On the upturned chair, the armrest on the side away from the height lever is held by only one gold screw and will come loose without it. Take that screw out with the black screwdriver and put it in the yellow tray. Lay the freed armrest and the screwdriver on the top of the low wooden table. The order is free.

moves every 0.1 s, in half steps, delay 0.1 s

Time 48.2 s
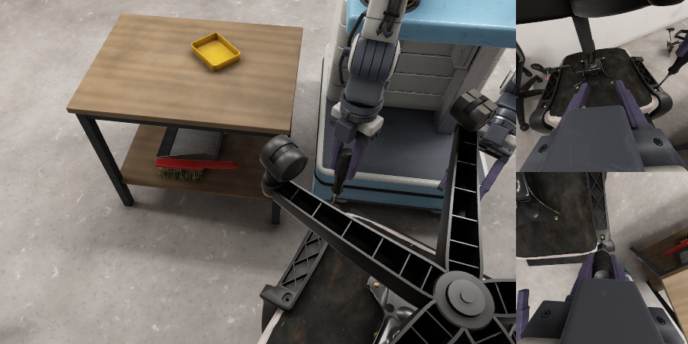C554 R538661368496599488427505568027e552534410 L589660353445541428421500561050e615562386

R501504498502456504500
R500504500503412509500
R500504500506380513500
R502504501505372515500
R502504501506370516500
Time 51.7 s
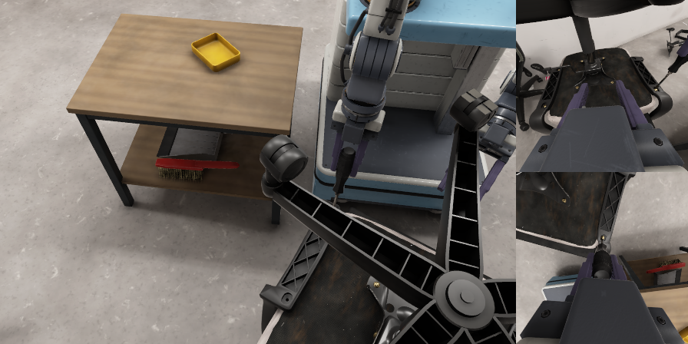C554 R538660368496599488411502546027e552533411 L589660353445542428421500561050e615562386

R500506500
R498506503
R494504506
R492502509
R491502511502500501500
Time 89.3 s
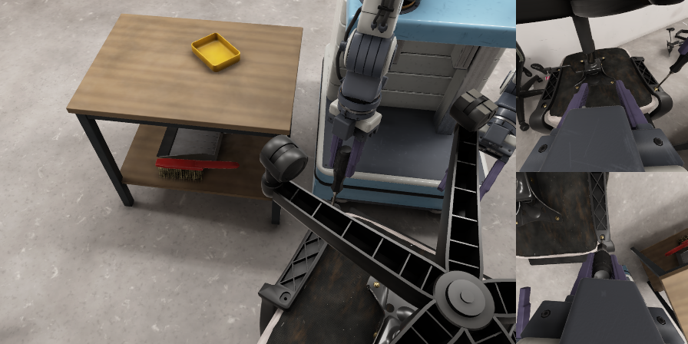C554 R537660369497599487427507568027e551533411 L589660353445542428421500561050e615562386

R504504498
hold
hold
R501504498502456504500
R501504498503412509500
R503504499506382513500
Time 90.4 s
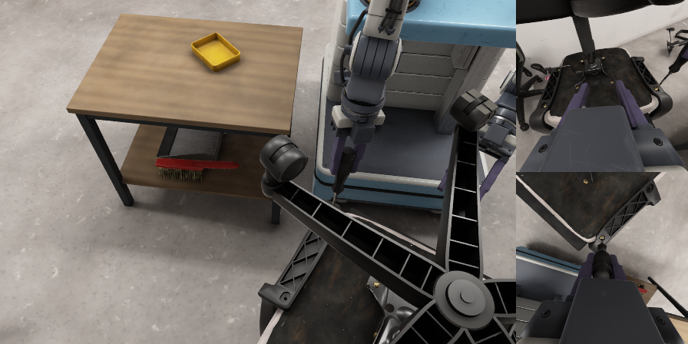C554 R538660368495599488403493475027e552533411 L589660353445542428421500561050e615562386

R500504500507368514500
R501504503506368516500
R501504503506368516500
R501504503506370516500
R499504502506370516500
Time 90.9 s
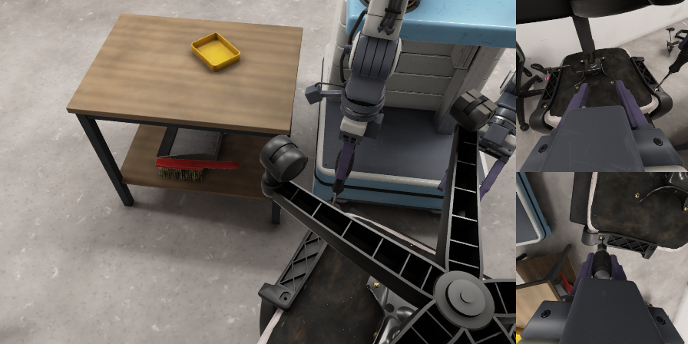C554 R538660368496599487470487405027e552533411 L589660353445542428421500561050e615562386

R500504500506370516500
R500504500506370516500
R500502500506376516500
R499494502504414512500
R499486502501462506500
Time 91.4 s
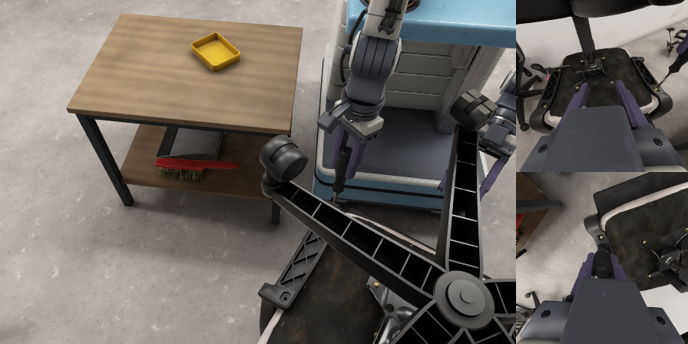C554 R538660368496599488564493423027e552533411 L589660353445542428421500561050e615562386

R500484500499530497500
R500490500497582491500
R501498498495614485500
R500500500494624484500
R500500500494628484500
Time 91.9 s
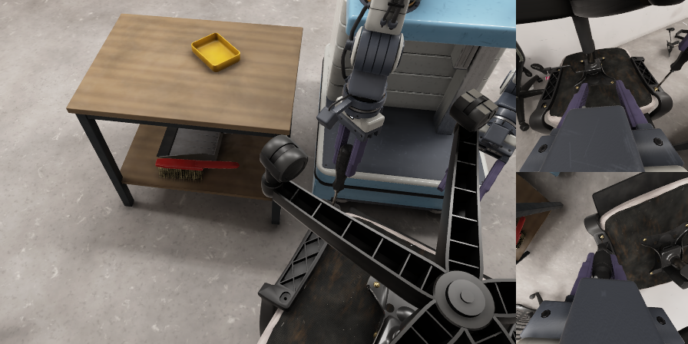C554 R538658369496599488544491411027e553532412 L589660353445542428421500561050e615562386

R500500500495630485500
R501500498495630485500
R501502498494630484500
R501502498494628484500
R500500500494628484500
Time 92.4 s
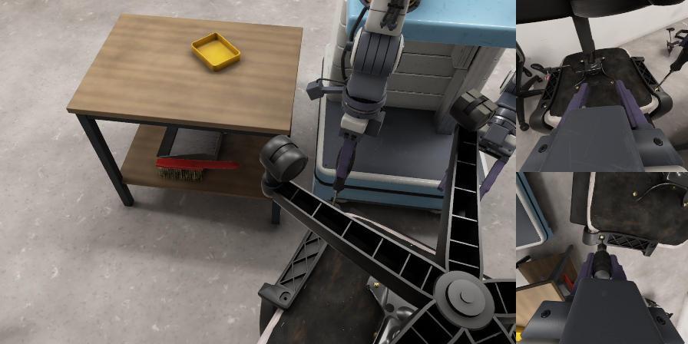C554 R538658368496599488448487416027e553532412 L589660353445542428421500561050e615562386

R500500500495628482500
R500500500494628484500
R501500498495628485500
R501500498495628485500
R501500498495628482500
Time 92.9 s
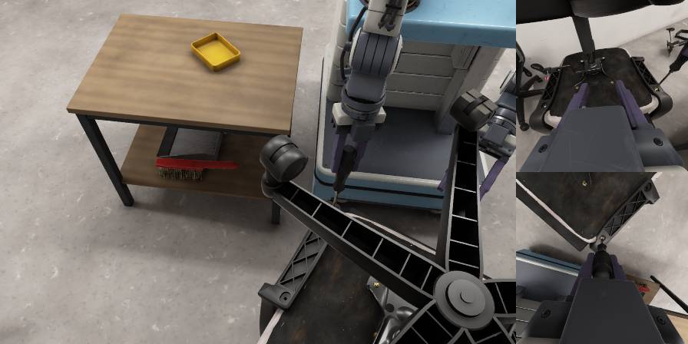C554 R538659368496599488400496498027e553532412 L589660353445542428421500561050e615562386

R500502500494620484500
R500504500495584489500
R499508502499542494500
R496506502
R494504506
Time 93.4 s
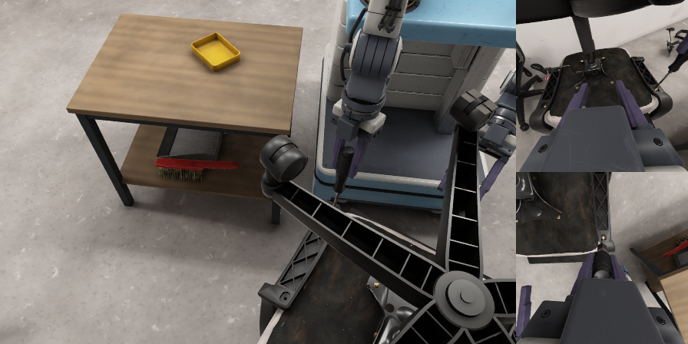C554 R538659368496599487426506568027e552533411 L589660353445542428421500561050e615562386

R492502509
R491502511
R497506505
R505508496
hold
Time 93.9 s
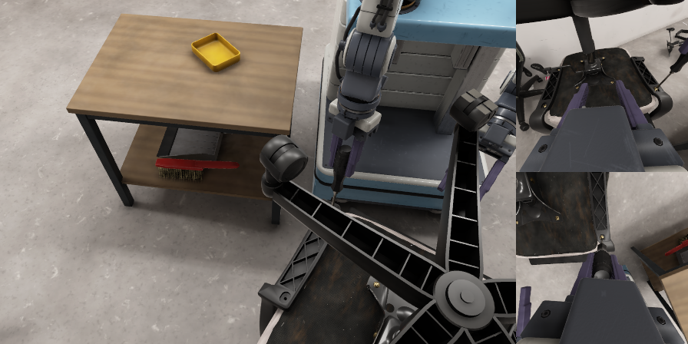C554 R537660369497599487427507568027e551533411 L589660353445542428421500561050e615562386

R505504496
hold
hold
R501504498
R501504498500492500500
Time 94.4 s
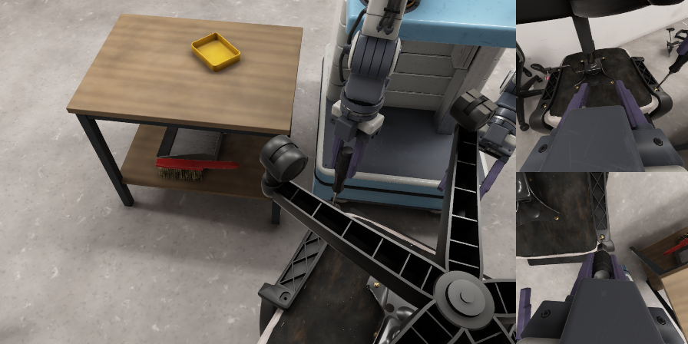C554 R538660368496599488427505568027e552533411 L589660353445542428421500561050e615562386

R501504498501456506500
R501504498503414509500
R501504498504384512500
R501504498505374515500
R502504501505370515500
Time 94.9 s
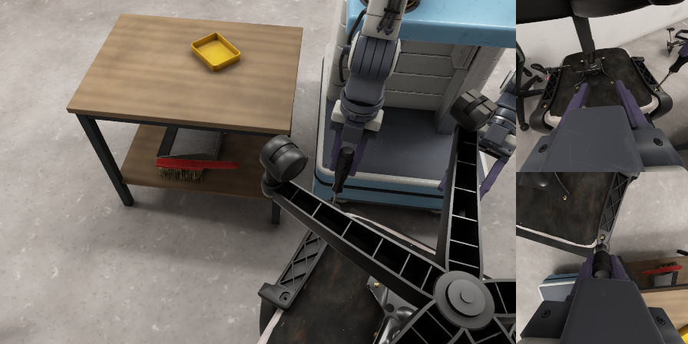C554 R538660368496599488403499524027e552533411 L589660353445542428421500561050e615562386

R502504501505370515500
R502504501505370515500
R502504501506370516500
R502504501506368516500
R502504501506368516500
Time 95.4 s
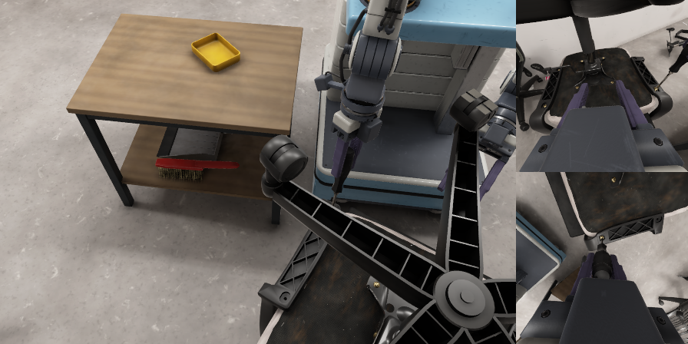C554 R538660368496599488428488432027e552533411 L589660353445542428421500561050e615562386

R500504500506368516500
R500504500506370516500
R500504500506370516500
R500504500506368516500
R500504500506368516500
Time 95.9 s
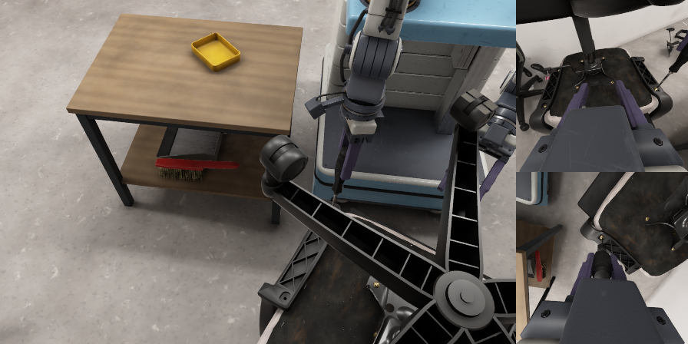C554 R538660368496599488519489403027e552533411 L589660353445541428421500561050e615562386

R500502500506376516500
R499494502505414511500
R499486502501464506500
R499484502498530496500
R500490500497582491500
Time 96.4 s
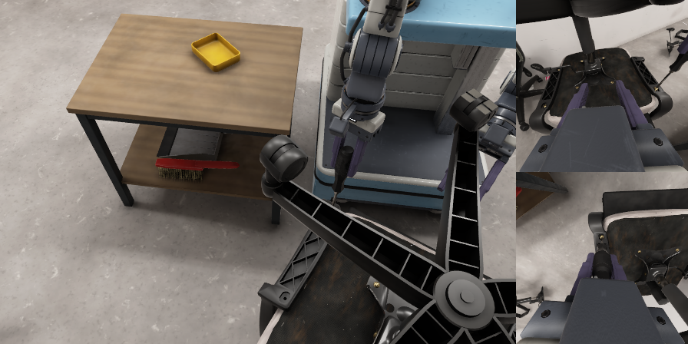C554 R538658369495599487575495434027e552532411 L589660353445542428421500561050e615562386

R501498498495614485500
R501500498495624485500
R501500498495628485500
R501500498494628484500
R500500500494630484500
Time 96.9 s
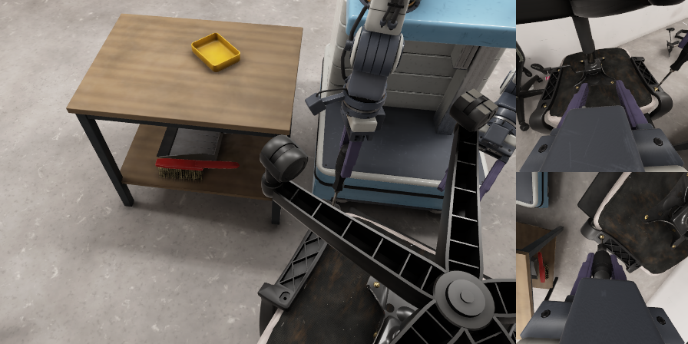C554 R538658368495599488496488401027e553532412 L589660353445542428421500561050e615562386

R500502500494630484500
R500500500495630482500
R501500498495628482500
R501500498495628485500
R501502498495628485500
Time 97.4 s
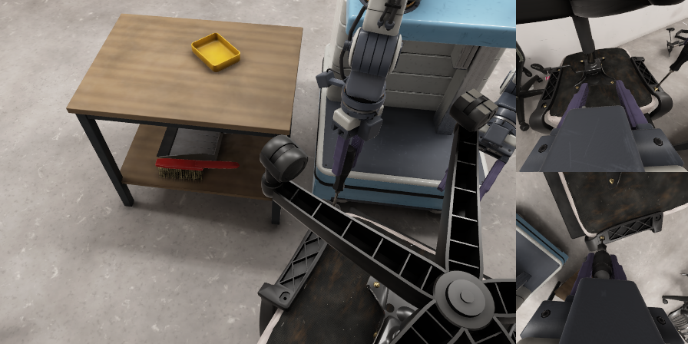C554 R538658368496599488413491451027e552532412 L589660353445542428421500561050e615562386

R500502500495628485500
R500500500494628484500
R500500500494628484500
R500500500495620485500
R500504500498584489500
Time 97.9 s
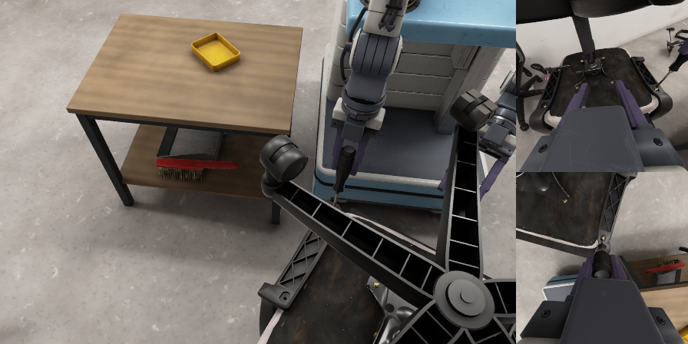C554 R538659368496599487411502546027e552532411 L589660353445542428421500561050e615562386

R500508500
R498506503498512499500
R494504506
R492502509
R490502508
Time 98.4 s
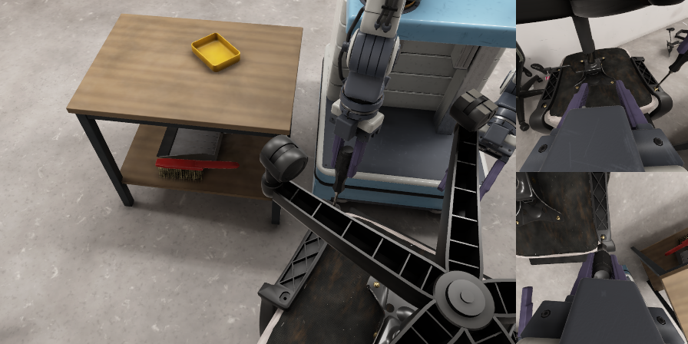C554 R538659368497599487427507568027e552532411 L589660353445542428421500561050e615562386

R498506503
R505506496
hold
R504504498
hold
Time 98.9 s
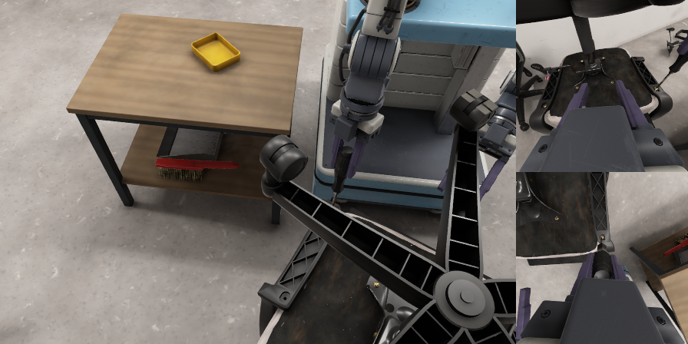C554 R538660368496599488427505568027e552533411 L589660353445542428421500561050e615562386

hold
R503504499502456504500
R503504499503412509500
R503504499506382513500
R503504499506372513500
R502504501507370514500
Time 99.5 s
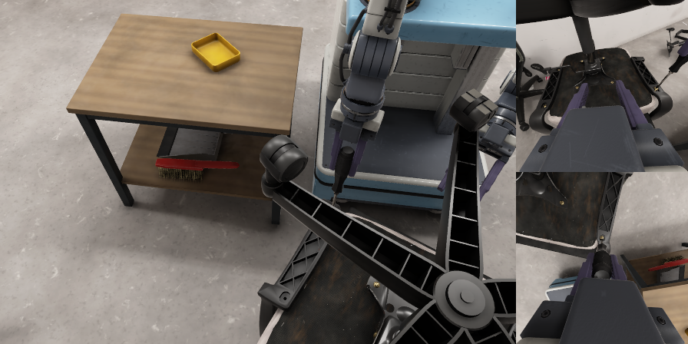C554 R538660368496599488406500533027e552533411 L589660353445542428421500561050e615562386

R502504501506370516500
R502504501506370516500
R502504501506370516500
R502504501507368514500
R499504502506368516500
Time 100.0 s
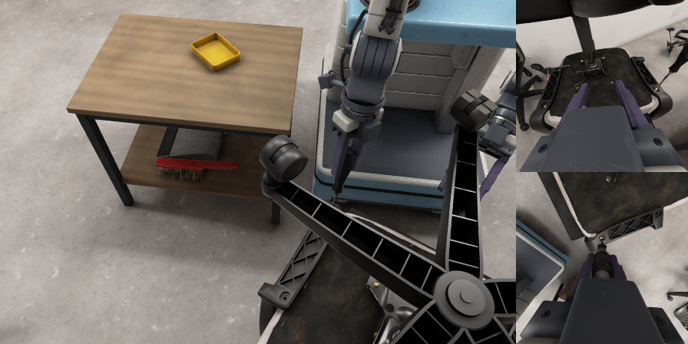C554 R538660368496599488421489440027e552533411 L589660353445542428421500561050e615562386

R499504502506368516500
R499504502506370516500
R499504502506370516500
R499504502506370516500
R499504502505370518500
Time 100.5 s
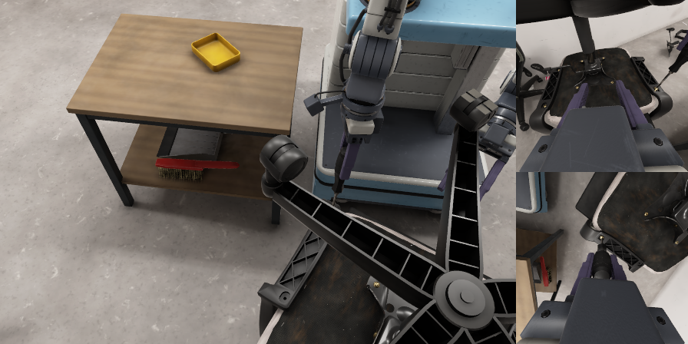C554 R538660368496599488510488401027e552533411 L589660353445542428421500561050e615562386

R500502500505376518500
R500494500504412512500
R500486500501462506500
R500484500499530497500
R500490500497582491500
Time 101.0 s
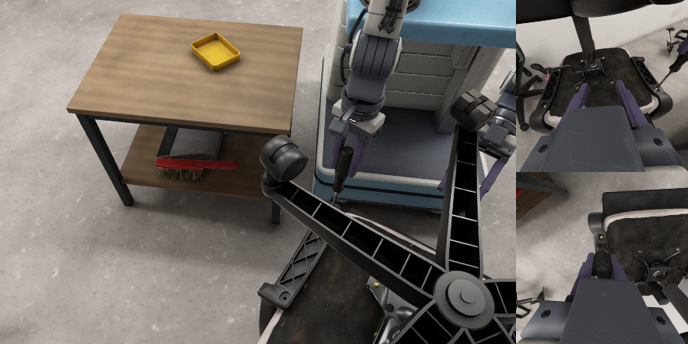C554 R538659368496599488576495435027e552532411 L589660353445542428421500561050e615562386

R500498500495614485500
R500500500494626484500
R500500500494628484500
R501500498495628485500
R501500498495628485500
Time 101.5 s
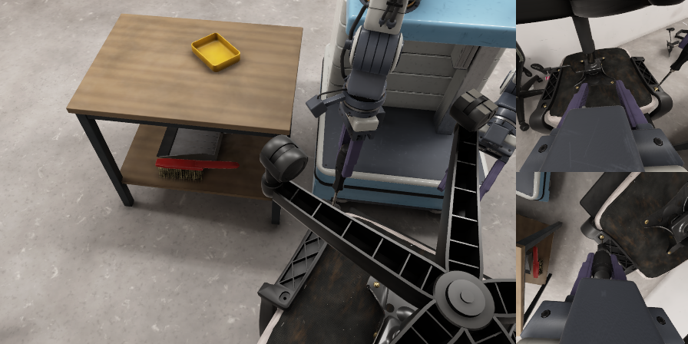C554 R538658368496599488506488401027e553532412 L589660353445542428421500561050e615562386

R501502498495630482500
R500502500494630484500
R500500500494630484500
R500500500495628485500
R501500498494628484500
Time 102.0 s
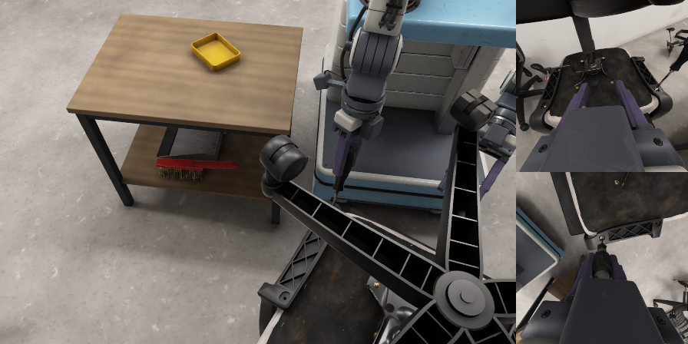C554 R538658368496599488419490443027e553532412 L589660353445542428421500561050e615562386

R501500498494628484500
R501500498494628484500
R500500500495628482500
R500502500495620485500
R500504500498584489500
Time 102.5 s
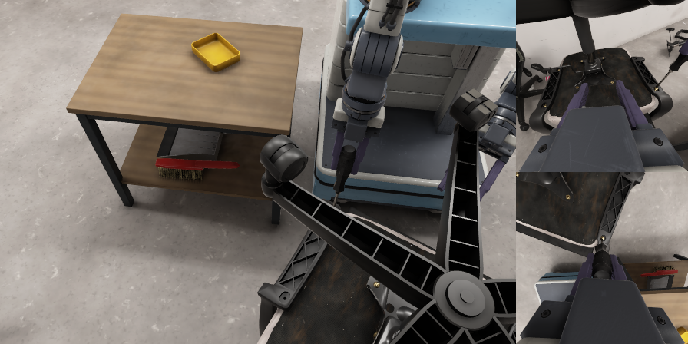C554 R538658368496599487407501537027e553532412 L589660353445542428421500561050e615562386

R500508500
R498506503
R493504507
R492502509
R491502511
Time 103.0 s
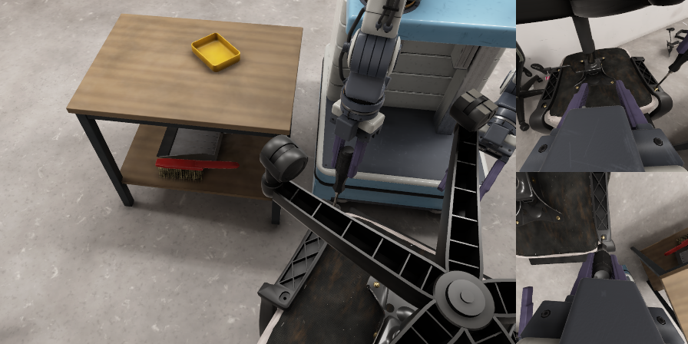C554 R538659368497599487427507568027e552532411 L589660353445542428421500561050e615562386

R498506503
R505506496
hold
R504504498
hold
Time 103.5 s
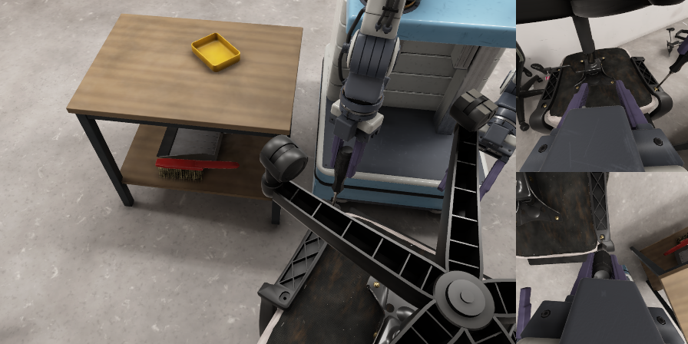C554 R538660368496599488427505568027e552533411 L589660353445542428421500561050e615562386

hold
R501504498501456506500
R501504498503412509500
R501504498505382515500
R501504498505374515500
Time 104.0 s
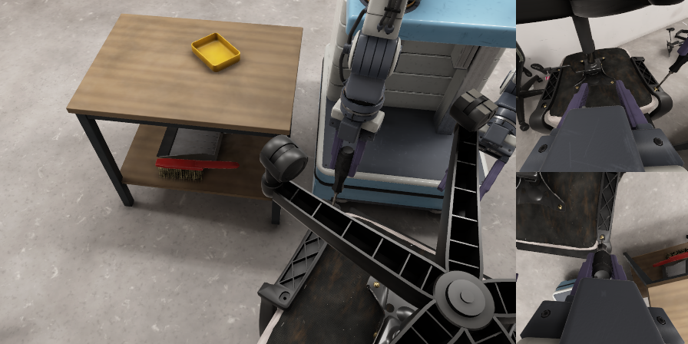C554 R538660368496599488409501542027e552533411 L589660353445542428421500561050e615562386

R503504499505370515500
R503504499505370515500
R503504499505370515500
R502504501505368515500
R502504501506368513500
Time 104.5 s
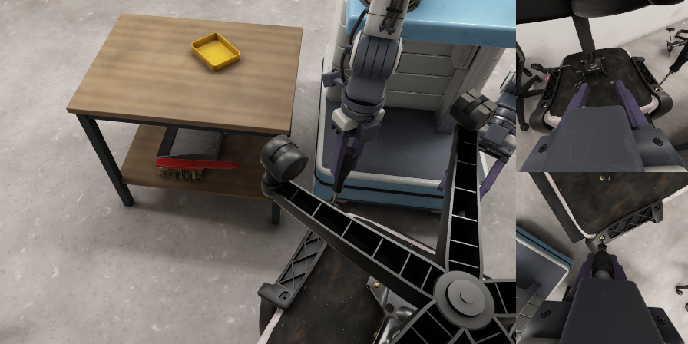C554 R538660368495599488415490448027e552533411 L589660353445542428421500561050e615562386

R502504501507368514500
R502504501506368516500
R502504501506368516500
R501504503506370516500
R501504503506370516500
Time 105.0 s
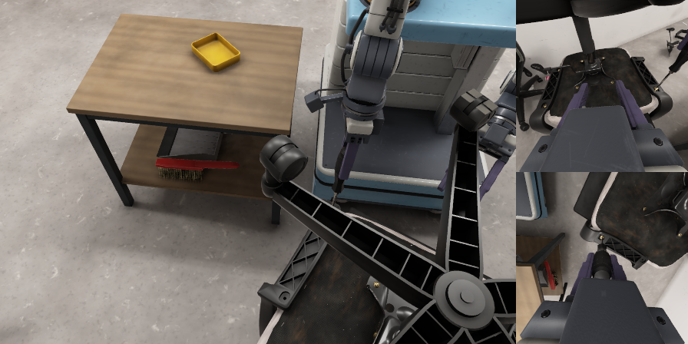C554 R538660368495599488500488401027e552533411 L589660353445542428421500561050e615562386

R499504502506370516500
R499502502507376514500
R499494502505414511500
R499486502502464504500
R500484500499530497500
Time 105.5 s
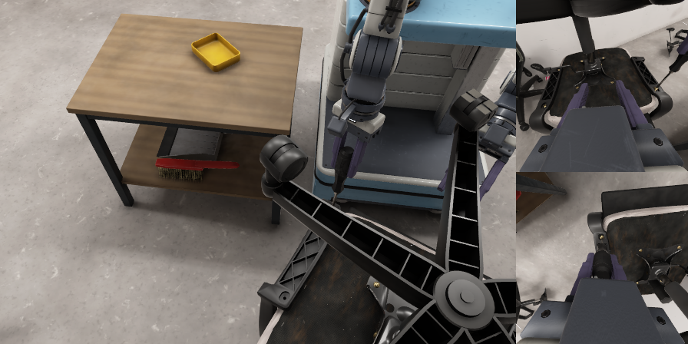C554 R538659368496599487575495434027e552533411 L589660353445542428421500561050e615562386

R500490500497582491500
R501498498495614485500
R501500498494624484500
R501500498495628485500
R501500498495628485500
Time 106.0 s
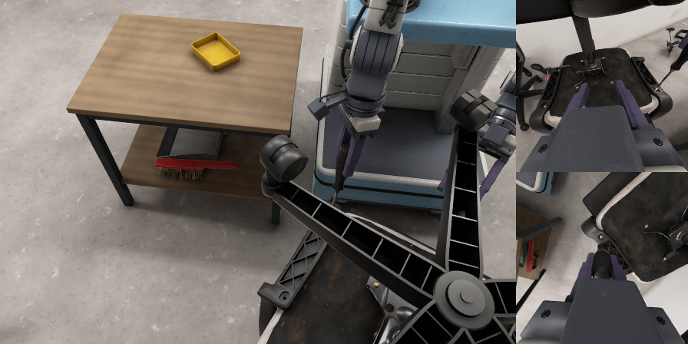C554 R538658368496599488516489402027e553532412 L589660353445542428421500561050e615562386

R501500498494630484500
R501502498494630484500
R500500500494630484500
R500500500495628482500
R500500500494628484500
